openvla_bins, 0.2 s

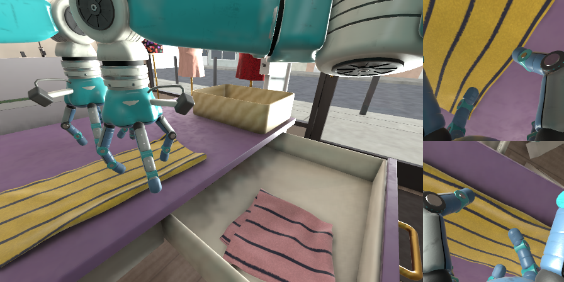R -120 34 321, 0 90 43, -87 21 -44, 58, tips 0 -36 123, 95 0 110, 0 35 123, -95 0 110. L -242 -10 406, 0 90 44, -87 21 -44, 58, tips 0 36 124, 96 0 109, 0 -35 123, -92 0 112. Base. Head -12 26. Camera 1044, 0 -90 -44

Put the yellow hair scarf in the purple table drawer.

115 140 132 128 128 128 116 128 128 128 128 128 128 128 128 128 128 128 128 125 140 134 128 129 130 116 128 128 128 128 128 128 128 128 128 128 128 128 128 128 128 128 128
